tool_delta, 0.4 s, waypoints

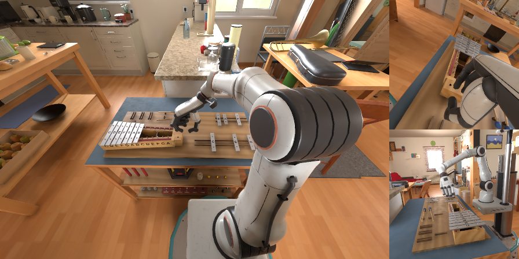R -46 519 448, -2 98 -22, -100 -1 5, 11, tips 25 43 155, 25 89 156, 9 62 105, -14 57 94, -31 56 84. Base. Head 0 48. Camera 1349, 0 74 67, 100 0 0

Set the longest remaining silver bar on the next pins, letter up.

R488367547500495499500t500500500i500500500m500500500r500500500l500500500 B500500500 E501500
